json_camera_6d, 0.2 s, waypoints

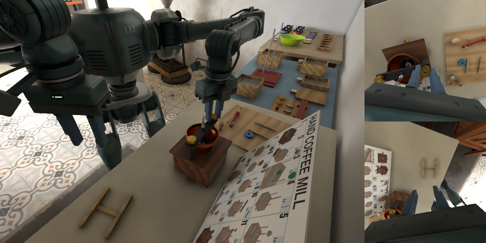R -178 33 351, 1 79 62, -100 -5 8, 40. L 95 -18 563, 1 78 63, 89 -30 35, 24. Base. Camera 512, -2 -79 -62
{"right": {"position": [-0.178, 0.033, 0.351], "rotation": [-0.092, 0.615, -0.783, -0.996, -0.050, 0.078], "gripper": 0.040}, "left": {"position": [0.095, -0.018, 0.563], "rotation": [-0.462, -0.552, 0.694, 0.887, -0.298, 0.353], "gripper": 0.024}, "base": [0.000, 0.000, 0.000]}

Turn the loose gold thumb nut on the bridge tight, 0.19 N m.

{"right": {"position": [-0.178, 0.033, 0.350], "rotation": [-0.092, 0.615, -0.783, -0.996, -0.050, 0.077], "gripper": 0.040}, "left": {"position": [0.096, -0.017, 0.565], "rotation": [0.044, -0.623, 0.781, 0.999, 0.018, -0.042], "gripper": 0.000}, "base": [0.000, 0.000, 0.000]}
